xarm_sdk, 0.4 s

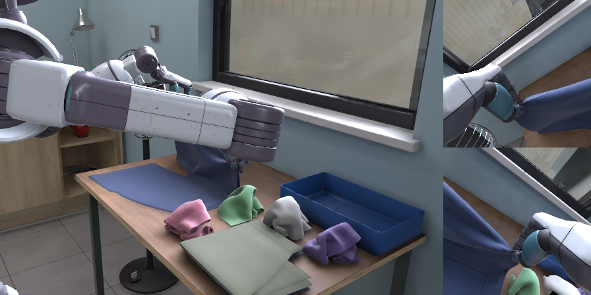R 773 -46 129, 13 -1 -99, 99 -2 13, 0, tips 18 43 153, 26 64 155, 6 62 154. L 805 359 231, 15 1 -99, -99 0 -15, 0, tips 23 -39 153, 28 -60 154, 5 -57 152. Base. Camera -62 -1091 619, 56 77 -31, 81 -59 2
right.set_servo_cartesian([773.5, -45.6, 129.0, 172.4, 0.4, 88.9])
right.set_gripper_position(0)
right.move_thumb(18.5, 43.0, 153.2)
right.move_index(25.8, 63.7, 154.5)
right.move_middle(6.3, 62.4, 153.9)
left.set_servo_cartesian([804.5, 358.9, 230.9, -171.2, 0.6, -89.9])
left.set_gripper_position(0)
left.move_thumb(23.2, -39.4, 152.8)
left.move_index(28.1, -60.5, 154.1)
left.move_middle(5.1, -56.7, 152.4)
base.move(0.0, 0.0, 0.0)

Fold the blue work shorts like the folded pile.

right.set_servo_cartesian([745.7, -46.6, 136.6, 169.9, 0.7, 89.0])
right.move_thumb(24.6, 72.4, 141.7)
right.move_index(29.1, 44.7, 146.4)
right.move_middle(6.9, 53.6, 149.5)
left.set_servo_cartesian([752.1, 357.7, 248.2, -169.3, 0.5, -91.5])
left.move_thumb(24.0, -65.4, 143.5)
left.move_index(28.9, -42.3, 145.7)
left.move_middle(6.6, -51.4, 149.4)
base.move(0.2, 0.0, 0.0)
